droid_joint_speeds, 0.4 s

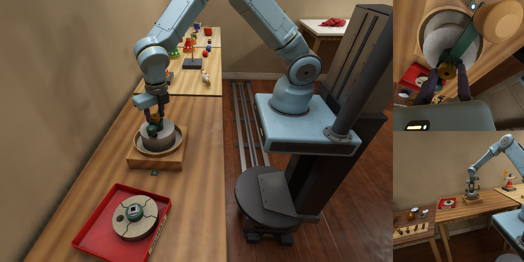R joints 0 42 36 96 -47 60 -103, 556 212 166, 1 0 -100, -70 -71 -1, 39. Torso joints 542. Base. Camera 382 767 557, 7 -77 -64, -100 -8 -2

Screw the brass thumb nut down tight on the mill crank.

[0.10, 0.08, 0.18, -0.04, -0.21, 0.12, -0.45, 0.64, -0.001, 0.000, 0.000, 0.000]
